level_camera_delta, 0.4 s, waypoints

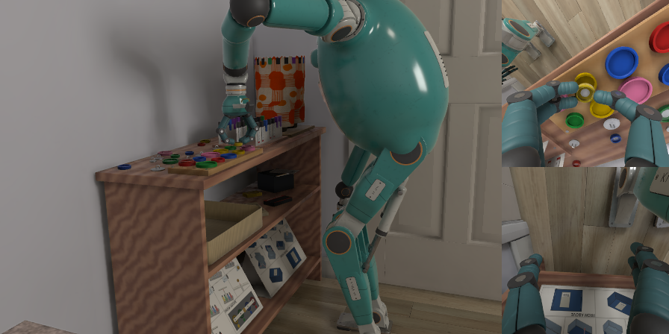R 353 729 1871, 0 100 -1, -30 -1 -95, 126, tips 0 -75 146, 12 74 147, -12 74 147. L -47 230 1451, -1 100 -1, -87 -1 -50, 20, tips 0 20 130, 12 -17 131, -12 -18 131. Base. Camera 995, -1 20 98, 100 3 0

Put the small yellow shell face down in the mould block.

R500500500i500500500m500500500 L500520498500500501486t500496498i500503498m500505498 B500500500
